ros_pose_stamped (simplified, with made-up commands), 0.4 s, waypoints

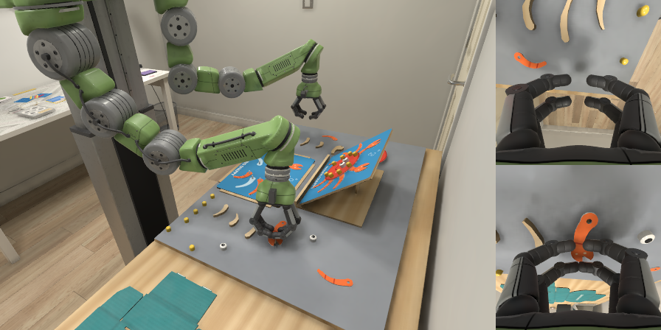R 583 -123 25, 9 -33 -94, 97 25 0, 8, tips 18 -11 130, 18 14 130, -18 6 129, -18 -6 129. L 427 484 78, 0 0 -100, -100 -10 0, 19, tips 18 18 131, 18 -18 131, -18 -18 130, -18 17 130. Base. Camera 845 -610 580, -47 71 -53, 85 52 -6
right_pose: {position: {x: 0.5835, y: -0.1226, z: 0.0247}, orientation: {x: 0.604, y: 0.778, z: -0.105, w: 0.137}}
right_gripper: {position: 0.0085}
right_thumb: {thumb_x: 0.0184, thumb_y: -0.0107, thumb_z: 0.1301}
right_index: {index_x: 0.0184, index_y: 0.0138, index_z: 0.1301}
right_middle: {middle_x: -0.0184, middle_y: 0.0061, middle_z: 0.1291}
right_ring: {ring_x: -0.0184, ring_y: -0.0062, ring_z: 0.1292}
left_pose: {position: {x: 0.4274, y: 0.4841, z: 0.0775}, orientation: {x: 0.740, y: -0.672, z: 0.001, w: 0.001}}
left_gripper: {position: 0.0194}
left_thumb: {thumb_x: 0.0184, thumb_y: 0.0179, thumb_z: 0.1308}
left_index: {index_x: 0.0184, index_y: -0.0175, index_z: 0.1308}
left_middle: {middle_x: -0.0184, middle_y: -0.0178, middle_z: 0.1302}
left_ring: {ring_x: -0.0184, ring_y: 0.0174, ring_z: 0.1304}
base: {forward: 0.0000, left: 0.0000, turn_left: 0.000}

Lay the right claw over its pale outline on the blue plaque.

right_pose: {position: {x: 0.5741, y: -0.1029, z: 0.0432}, orientation: {x: 0.575, y: 0.799, z: -0.102, w: 0.143}}
right_gripper: {position: 0.0000}
right_thumb: {thumb_x: 0.0184, thumb_y: -0.0078, thumb_z: 0.1293}
right_index: {index_x: 0.0184, index_y: 0.0096, index_z: 0.1291}
right_middle: {middle_x: -0.0184, middle_y: 0.0041, middle_z: 0.1291}
right_ring: {ring_x: -0.0184, ring_y: -0.0042, ring_z: 0.1292}
left_pose: {position: {x: 0.4273, y: 0.4841, z: 0.0776}, orientation: {x: 0.740, y: -0.672, z: 0.001, w: 0.001}}
left_gripper: {position: 0.0193}
left_thumb: {thumb_x: 0.0184, thumb_y: 0.0174, thumb_z: 0.1309}
left_index: {index_x: 0.0184, index_y: -0.0170, index_z: 0.1300}
left_middle: {middle_x: -0.0184, middle_y: -0.0179, middle_z: 0.1302}
left_ring: {ring_x: -0.0184, ring_y: 0.0171, ring_z: 0.1303}
base: {forward: -0.0002, left: 0.0000, turn_left: 0.000}
